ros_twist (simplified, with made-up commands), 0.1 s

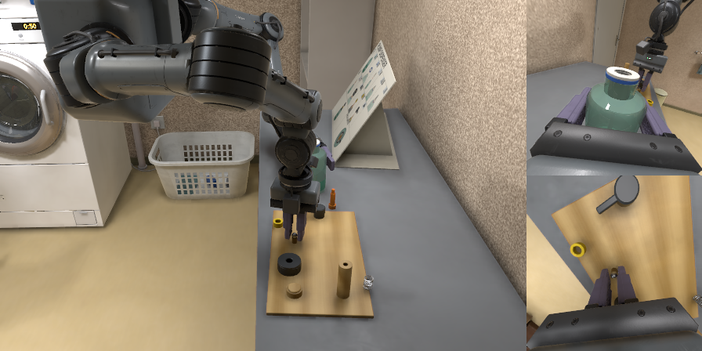R 400 -161 836, 0 0 -100, 99 -10 0, 16. L 423 57 880, 40 -91 -7, -91 -40 0, 79. Base. Camera 486 -965 1454, -16 85 -51, 98 17 -2

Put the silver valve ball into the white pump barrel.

right_twist: {linear: {x: 0.000, y: 0.000, z: 0.000}, angular: {x: 0.00, y: 0.00, z: 0.00}}
right_gripper: {position: 0.008}
left_twist: {linear: {x: 0.000, y: 0.000, z: 0.000}, angular: {x: 0.00, y: 0.00, z: 0.00}}
left_gripper: {position: 0.069}
cmd_vel: {linear: {x: 0.000, y: 0.000}, angular: {z: 0.00}}
